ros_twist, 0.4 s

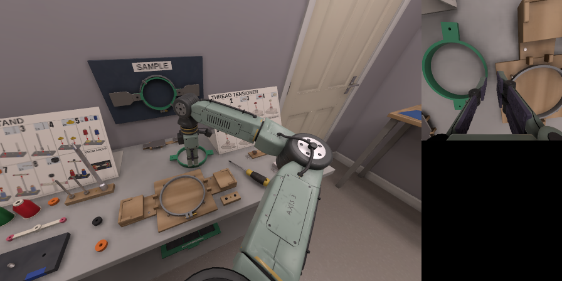R 678 137 53, -1 0 -100, -94 -34 1, 20. Base. Camera 243 10 480, 80 9 -59, 11 -99 0

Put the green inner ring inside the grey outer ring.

twist: {linear: {x: 0.021, y: 0.001, z: -0.034}, angular: {x: 0.00, y: 0.00, z: -0.03}}
gripper: {position: 0.020}
cmd_vel: {linear: {x: 0.000, y: 0.000}, angular: {z: 0.000}}
